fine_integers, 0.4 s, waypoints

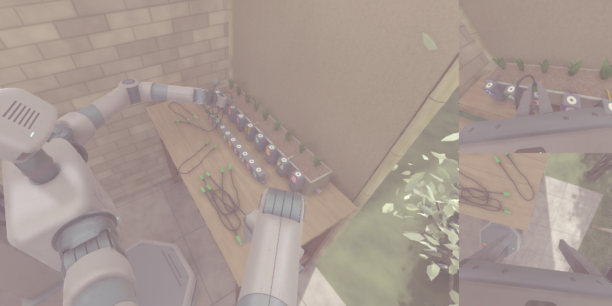R 406 -445 259, 0 0 -100, 0 -100 0, 128. L 872 325 146, 82 19 -53, 22 -98 0, 12. Base. Camera 213 -559 885, 40 56 -73, 80 -60 -1
40580,-44521,25945,-31397,-15,33,12800,87189,32516,14561,-26425,-2940,-14554,1201,0,0,0

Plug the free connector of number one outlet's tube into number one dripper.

40534,-44496,25963,-31405,-15,40,12800,87291,32535,14496,-26403,-2947,-14595,0,17,52,1
